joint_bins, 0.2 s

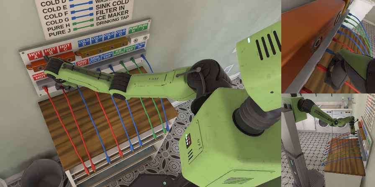R joints 43 22 47 -93 137, 595 -426 1020, 45 6 -89, -75 -51 -42, 0, tips 17 37 107, 19 53 109, 7 46 62, -10 44 55. Torso joints 920. Base. Camera 326 218 1904, -11 -59 -80, -99 1 13

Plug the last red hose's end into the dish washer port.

138 130 107 139 124 1 128 128 128 128 128 128 128 128 128 128 128 128 128 128 128 128
